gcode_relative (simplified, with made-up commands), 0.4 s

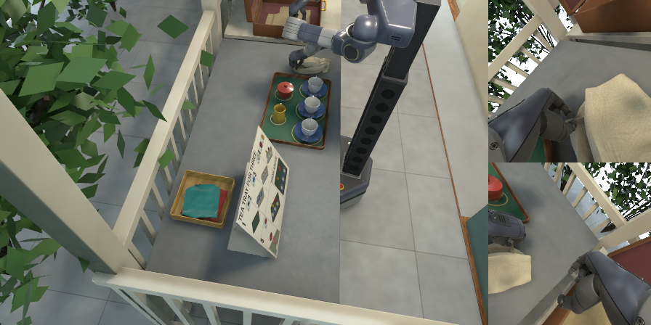R 420 -321 164, -15 -9 -98, 85 50 -17, 30, tips 15 16 124, 15 78 125, 6 44 74, -10 40 66, -22 39 59. L 366 -137 14, 1 1 -100, -100 7 -1, 0, tips 15 -40 123, 17 -55 124, 7 -45 63, -10 -43 56, -22 -42 51. Base. Camera 128 1402 1270, 19 -54 -82, -94 -33 0

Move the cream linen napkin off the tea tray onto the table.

T1 G91 G1 X0.0 Y0.0 Z0.0 A0.0 B0.0 C0.0 S30.2
T2 G91 G1 X4.8 Y2.5 Z8.2 A0.1 B0.0 C0.5 S0.0
